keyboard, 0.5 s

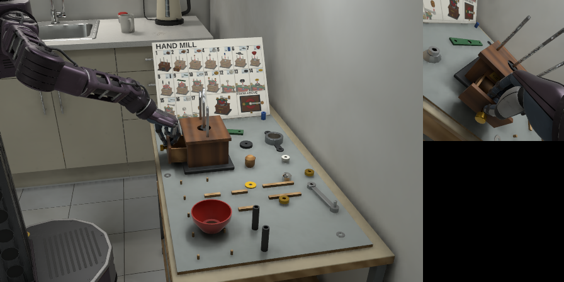R -130 579 1110, 6 100 -1, 98 -6 21, 6, tips 12 28 105, 20 47 106, 4 46 106, -9 36 47, -19 35 43. Base. Camera 656, 0 46 89, 100 0 0

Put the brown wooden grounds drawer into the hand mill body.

> z16 thumb 0 -7 -1 index 0 9 0 middle 0 9 0 ring 1 -3 6 little 1 -3 5
